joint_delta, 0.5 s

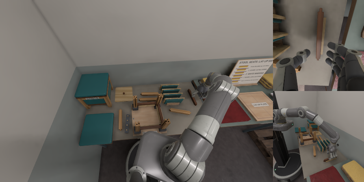R joints 23 74 5 50 -24 67 30, 742 -261 96, -1 1 -100, 40 -92 -1, 53, tips 0 -39 176, 30 37 178, 0 37 178, -30 37 178. Torso joints 862. Base. Head 19 55. Camera 10 179 961, 55 18 -82, 32 -95 0

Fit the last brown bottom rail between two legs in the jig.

R497507496497502489511499t500500500i500498500m500499500r500499500 B500500500
